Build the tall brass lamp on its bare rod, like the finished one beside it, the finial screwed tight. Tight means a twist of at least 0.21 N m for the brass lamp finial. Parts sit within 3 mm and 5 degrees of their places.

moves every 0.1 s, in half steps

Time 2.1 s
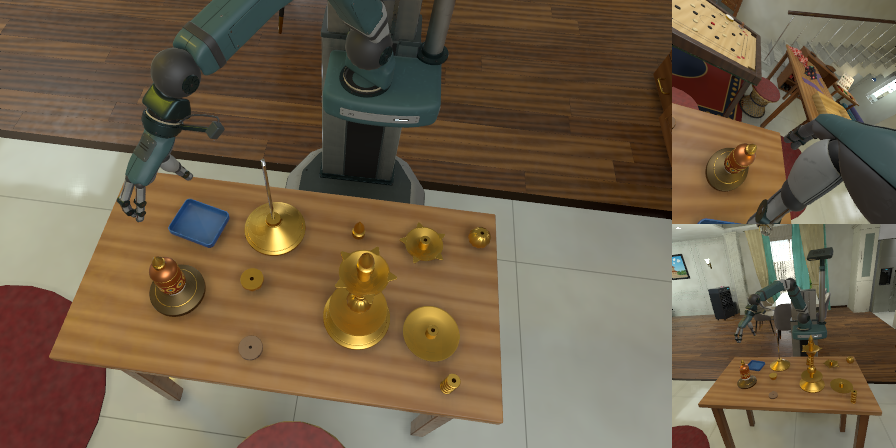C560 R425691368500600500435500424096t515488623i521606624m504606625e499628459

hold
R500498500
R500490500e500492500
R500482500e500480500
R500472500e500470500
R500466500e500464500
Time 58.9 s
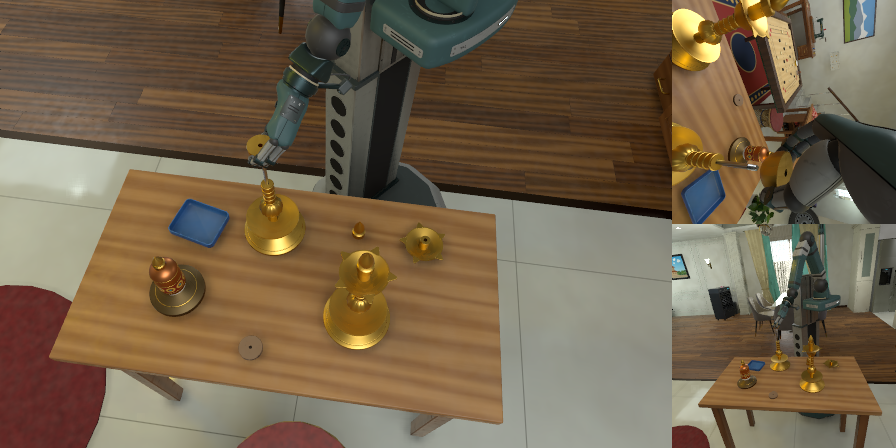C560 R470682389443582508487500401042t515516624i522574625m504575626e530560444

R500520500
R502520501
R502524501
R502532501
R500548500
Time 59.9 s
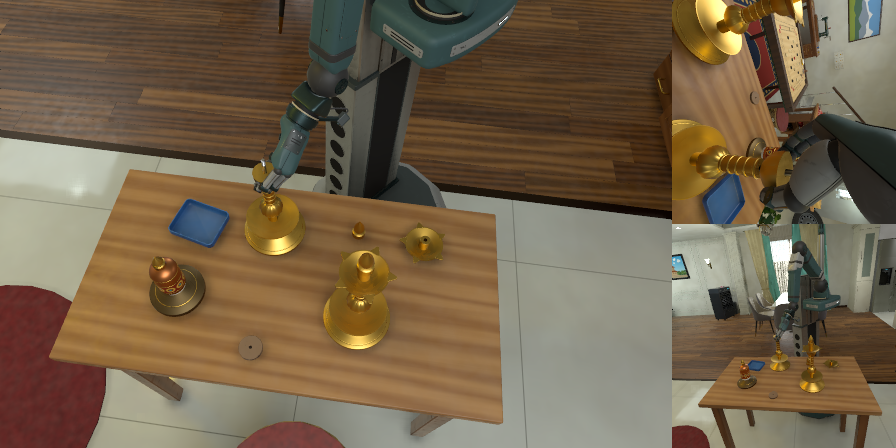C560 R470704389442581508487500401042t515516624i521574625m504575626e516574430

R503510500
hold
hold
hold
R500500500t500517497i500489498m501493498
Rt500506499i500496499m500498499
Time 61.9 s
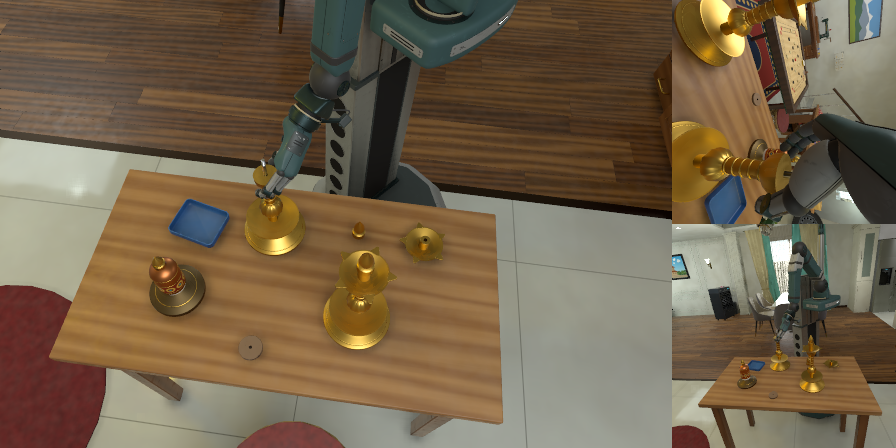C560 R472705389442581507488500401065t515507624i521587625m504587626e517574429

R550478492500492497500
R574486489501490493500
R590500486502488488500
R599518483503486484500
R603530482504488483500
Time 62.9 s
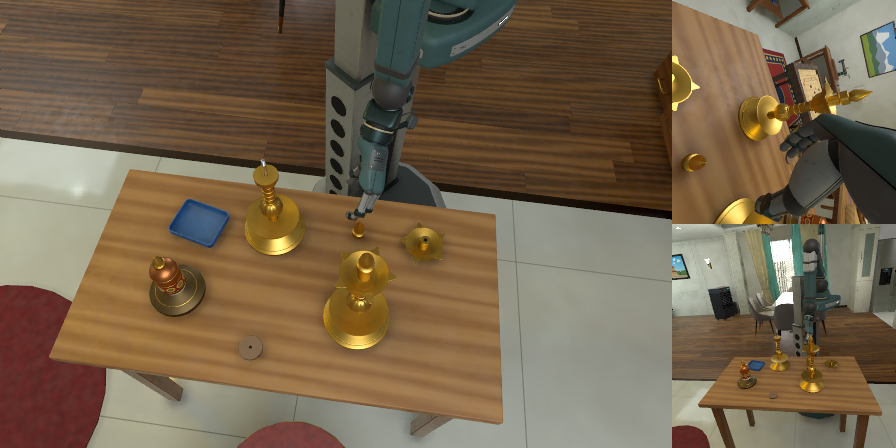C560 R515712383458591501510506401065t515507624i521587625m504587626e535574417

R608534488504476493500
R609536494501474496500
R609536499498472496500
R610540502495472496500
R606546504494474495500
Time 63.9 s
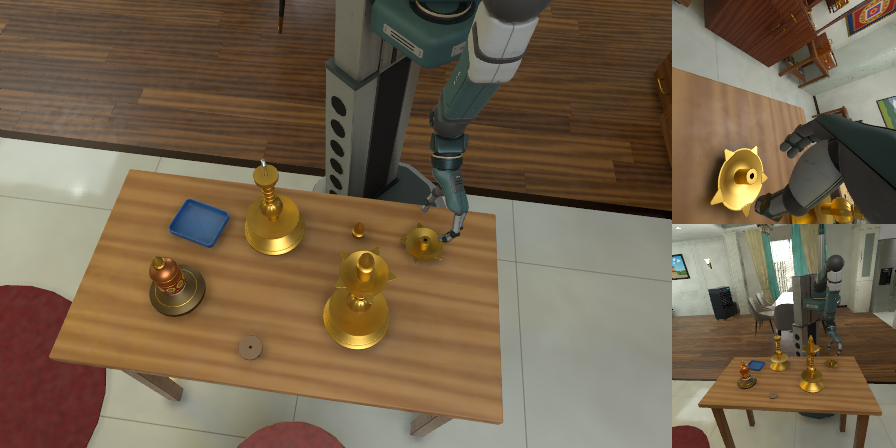C560 R563737383469594484548501412065t515507624i521587625m504587626e564600394

R510528498
hold
hold
hold
R500500500
R500502500t500505500i500495500m500495500
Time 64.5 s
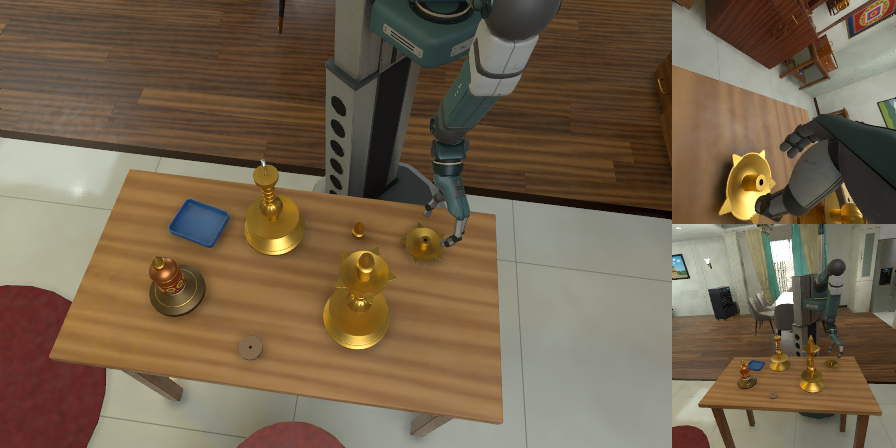C560 R565741382470594483549500413065t515507624i521587625m504587626e565604392

R498508499
R494518498500502500500t500505500i500495500m500495500
R489532494500504500500t500504500i500495500m500495500
R485544493500506500500t500504500i500495500m500494500
R484546492t500504500i500495500m500494500
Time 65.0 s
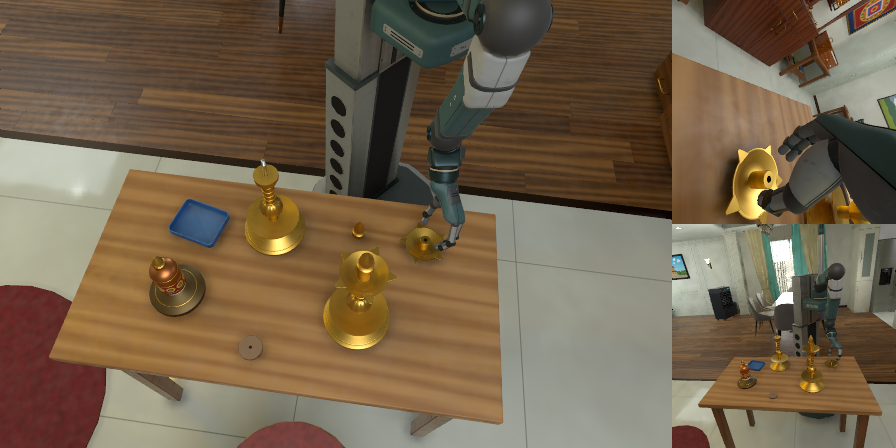C560 R563747382470594484546500411051t515513624i521579625m504579626e563611390

R486540491500504500500t500504500i500495500m500494499
R489530494500504500500t500504500i500495500m500494500
R493522496t500504500i500495500m500494500
R496512499t500504500i500495500m500495500
Rt500504500i500495500m500494500
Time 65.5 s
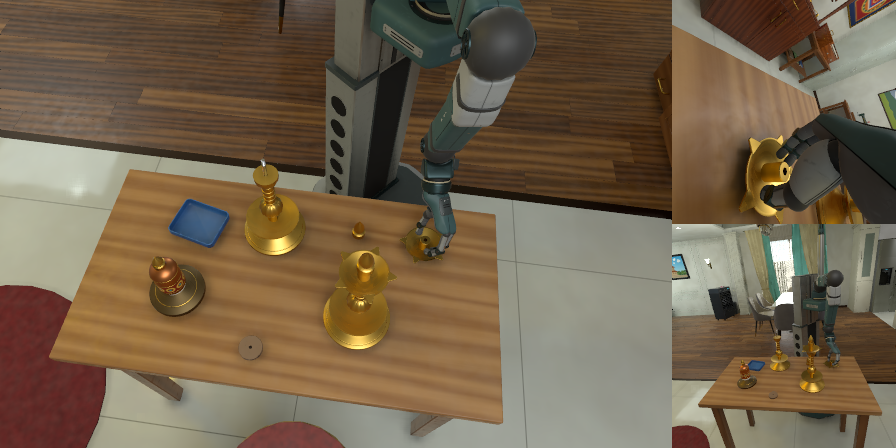C560 R560754380469594485544500410038t516518624i521572625m504571626e561619388

Rt500504500i500495500m500494500
Rt500504500i501495500m500495500
Rt500505500i501495500m500494500
Rt499505500i500495500m500494500
Rt499505500i500495500m500494500
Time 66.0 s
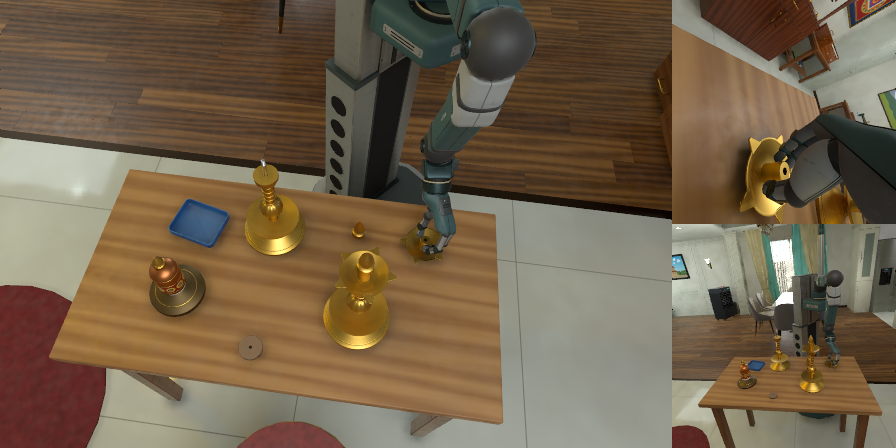C560 R560754380469594485544500410023t515525624i521564625m504562626e561619388

Rt500505500i500495500m500497500
Rt500505500i500500499m500500499
Rt500504499i500498499m500498499
Rt501510497i499493498m500495498
Rt502516495i499488497m500492497
Rt502517494i499488496
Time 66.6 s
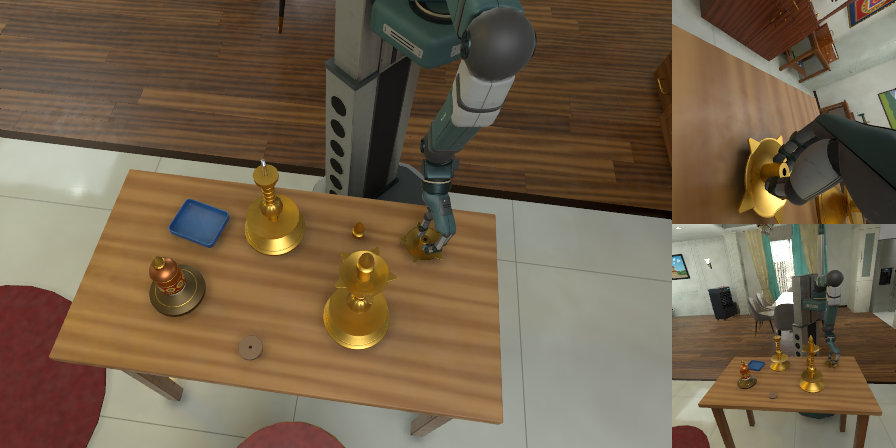C560 R560754380469594485544500410015t515529624i521561625m504558625e561619388

Rt502518495i499487496m501493498
R500498500
R500490500t501518495
R500480500
R494462501500502500500
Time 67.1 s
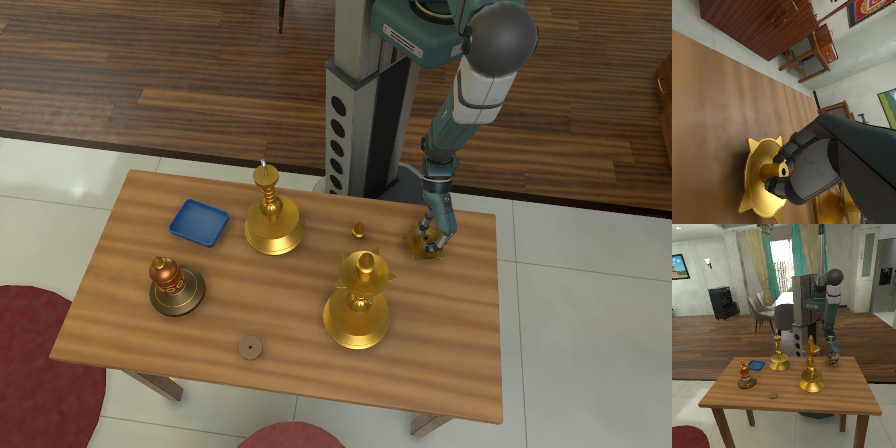C560 R560752380469594485544500410015t515529624i521560626m505558626e561617388

R486444501500506500500
R464430499501512498500
R443426500504520498500
R425428500507526498500
R415430500507528498500
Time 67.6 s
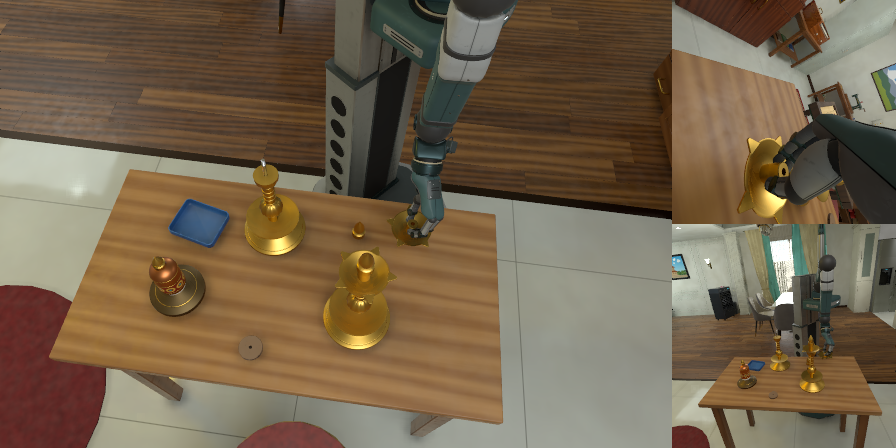C560 R548735380469595493530503404015t515529624i521560626m505558626e552598395

R413430501504528498500
R414428504503528500500
R415424505503524500500
R418420505502522501500
R422418506500520503500
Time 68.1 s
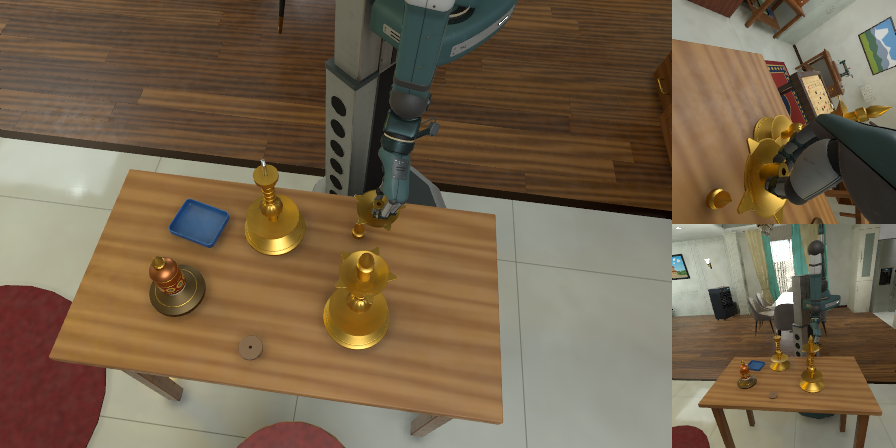C560 R527716381469595502508505400015t515529624i521560626m505558626e540577412

R427416507500518503500
R427414507500516503500
R427414507499516504500
R427416510499516504500
R426418511499516504500
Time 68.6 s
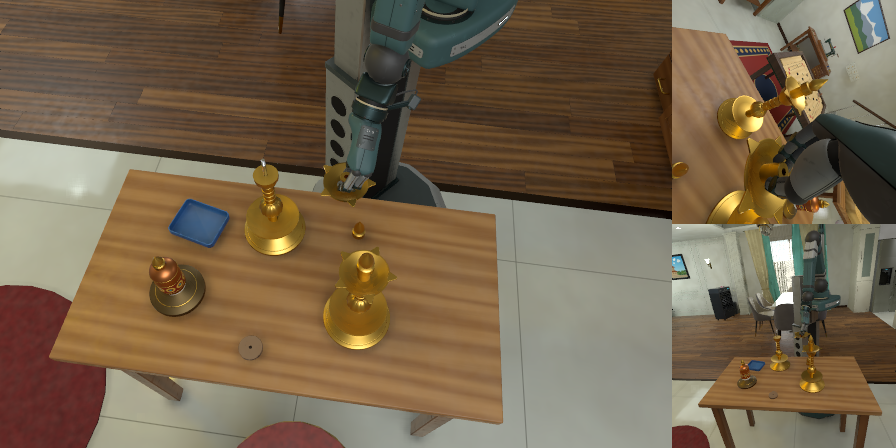C560 R509694383468594506493504400015t515529624i521560626m505558626e539561435

R423420512499516504500
R419422511499516504500
R413432514499518504500
R406444516497520503500
R401462517497522503500
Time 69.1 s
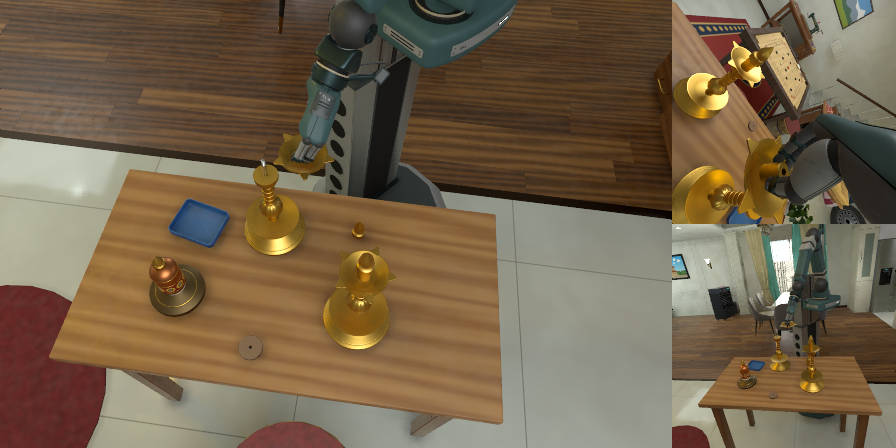C560 R488677386466594510476502403015t515529624i521560626m505558626e541555449

R402478518497522500500
R415496518497520500500
R433510515497516500500
R455516510499510502500
R476514507500506500500
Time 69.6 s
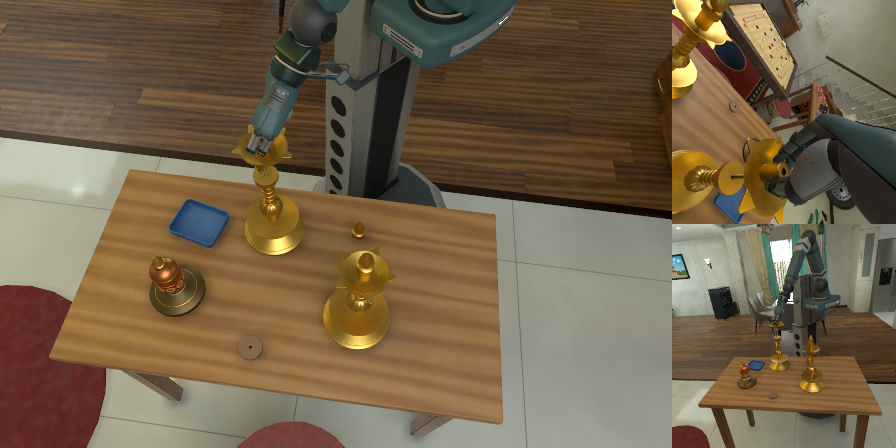C560 R471678389468594513463501407015t515529624i521560626m505558626e534557448

R491508505
hold
hold
R500498500
R500500500499500502500
R500506500497500503500
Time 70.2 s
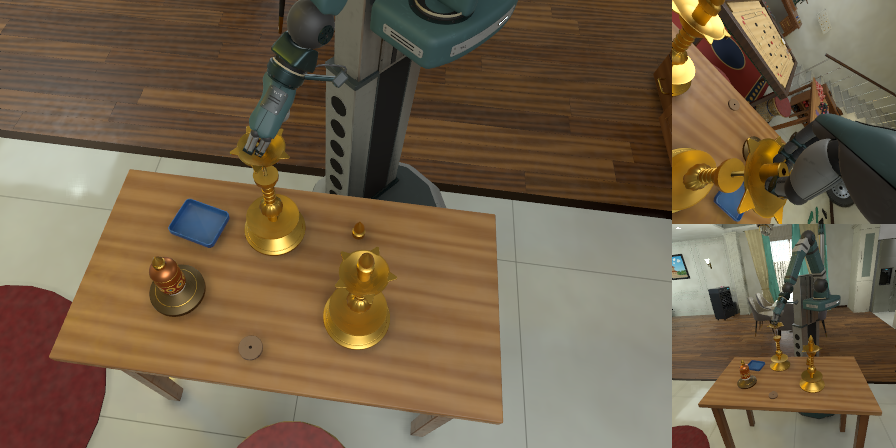C560 R470679389468594513462500407015t515529624i521560626m505558626e533558447

R502512501495498506500
R502518501496498507500
R502522501
R500522500499500502500
R500520500t500518494m500493496
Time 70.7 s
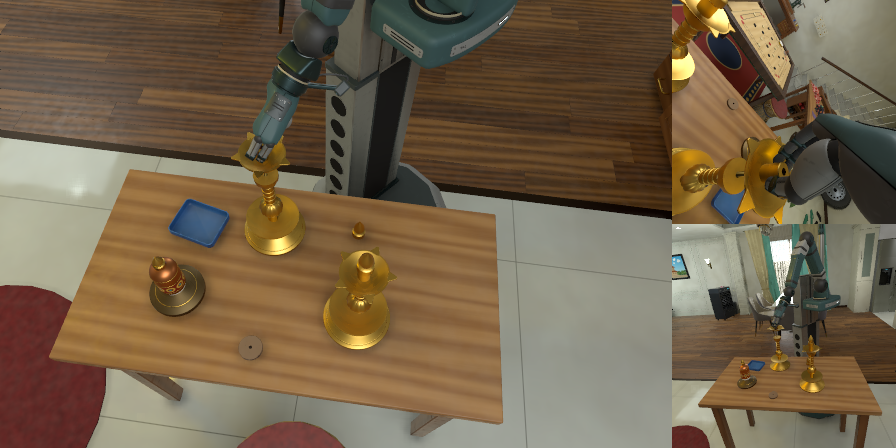C560 R470684389465593510463496407015t515529624i521560626m505558626e529560444

R500518500
R500520500
R500524500
R500530500
R500532500
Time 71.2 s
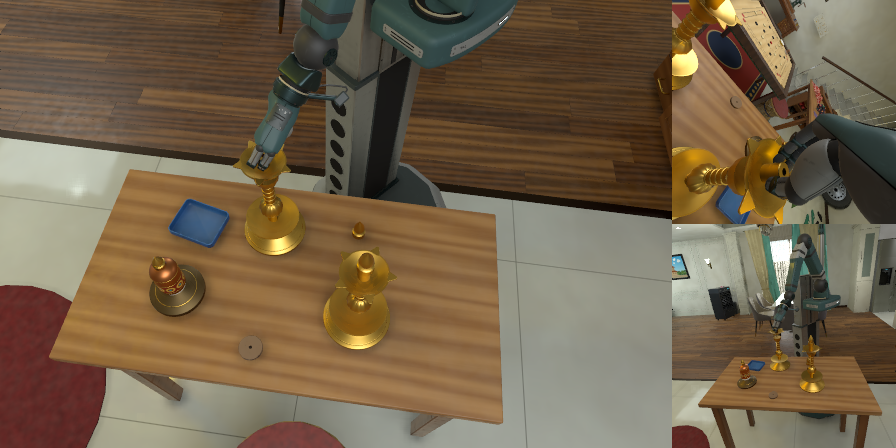C560 R470690389464593510463496407015t515529624i521560626m504558625e525563440

R502532501
R502528501
R502522501
hold
hold
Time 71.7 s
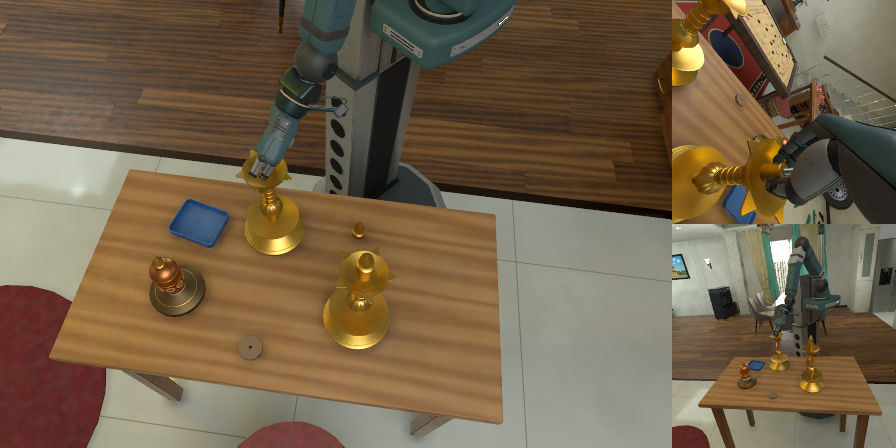C560 R470697389465593510463496407015t514529624i521560626m504558625e521567436

hold
R499500502t500509498i500494498m500496499
Rt500499500i500499500m500499500
Rt500498500i500502500m500502500
Rt500496500i500504500m500504500
Rt500490500i500512499m500512499
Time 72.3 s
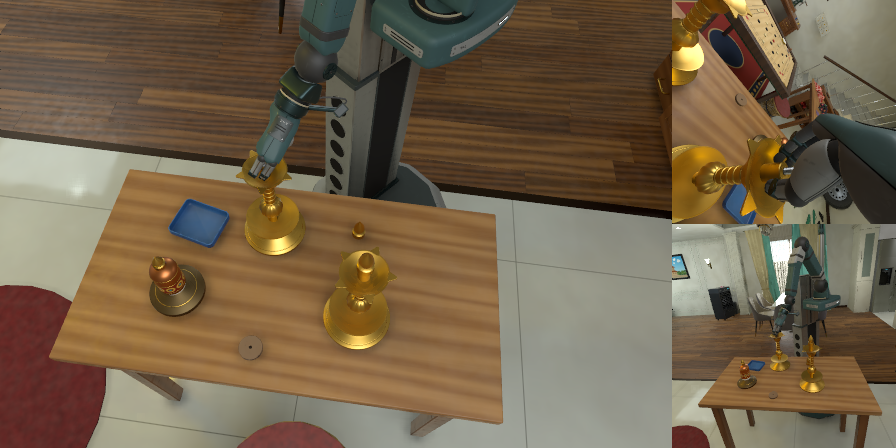C560 R470697389464593510463496407021t514526624i521564626m504562626e521567437

Rt501480500i500523499m500525499
Rt501485500i500519500m500521500
Rt501492500i500511500m500512500
hold
Rt501497500
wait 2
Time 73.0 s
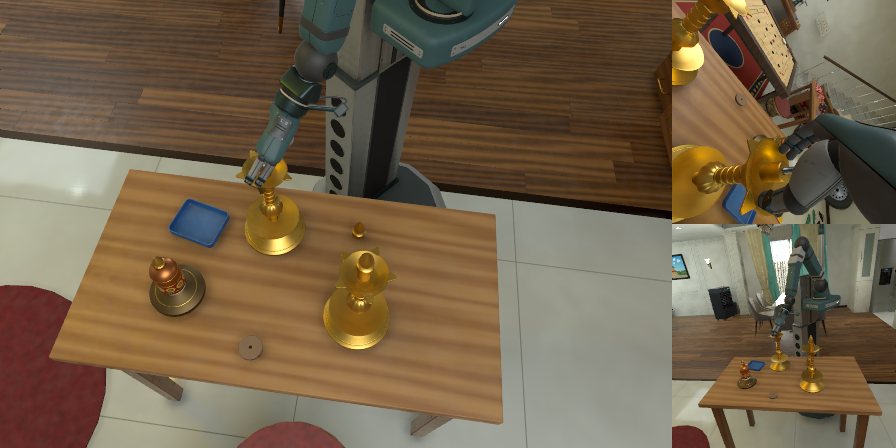C560 R470697389464593510463496407055t515512624i521582625m504583626e521567437

Ri501503500
Rt500497500
R504498498t500496500
R508492496500498500500
R519480495500496500500i500503500
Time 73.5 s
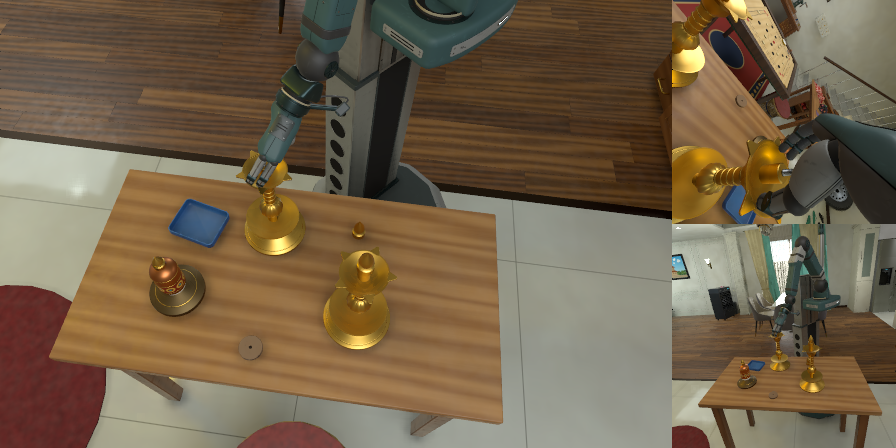C560 R470696389464593510464496407059t515509624i522584625m504583626e522566437

R531468494500494500500t500499500i500501500
R548474493498492499500t500501500i500499500
R563494493500490497500t500502500
R573520493499490494500
R582542495501490493500
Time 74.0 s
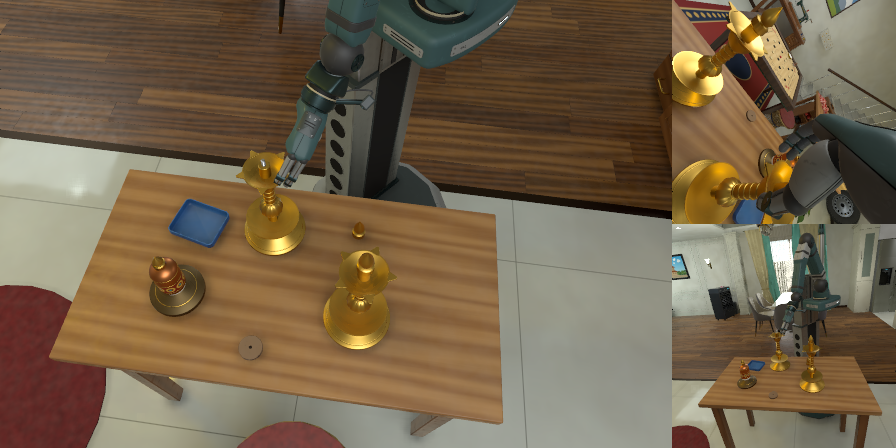C560 R485694388466594507471496404059t515510624i522584625m504583626e529562438

R586558496500490490500
R586568496500490490500
R583572496502488491500
R581576497502488491500
R578578497501486493500
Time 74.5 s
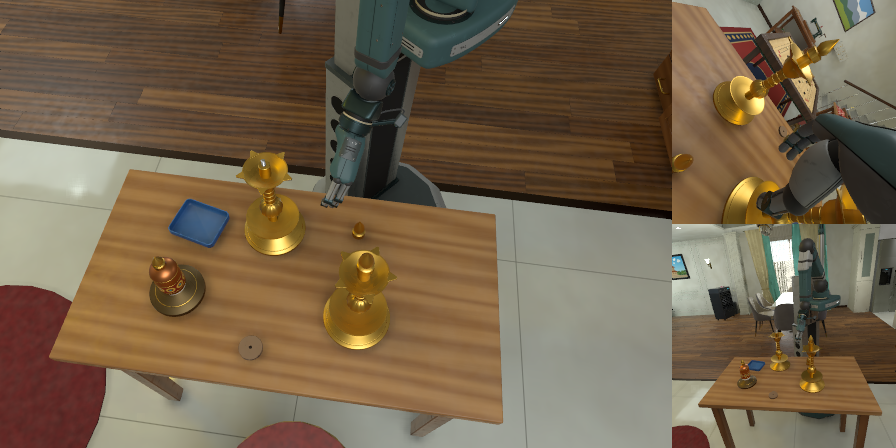C560 R507713387472596505481500402058t515510624i522584625m504583626e528572424

R578580497501484496500
R573582496501484496500
R568582496500484497500
R557578497498486499500
R540568499498490499500
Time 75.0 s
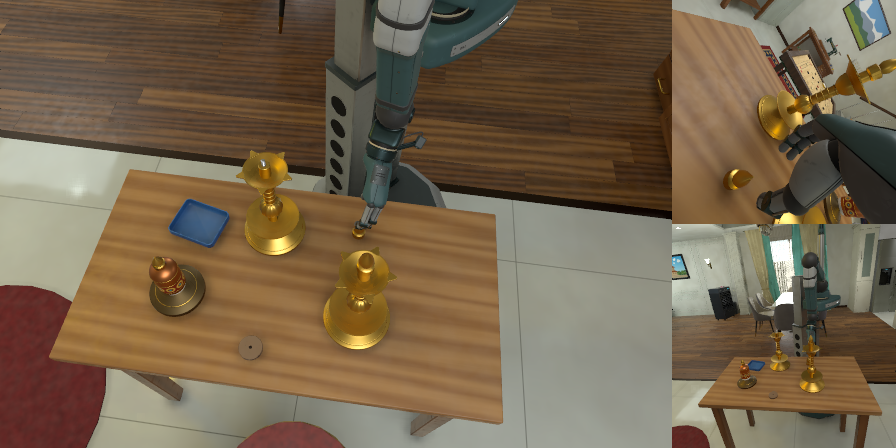C560 R523733387474596502494500400058t515510624i522584625m504583626e529592404

R524552499
R510536500
R503520500
hold
hold
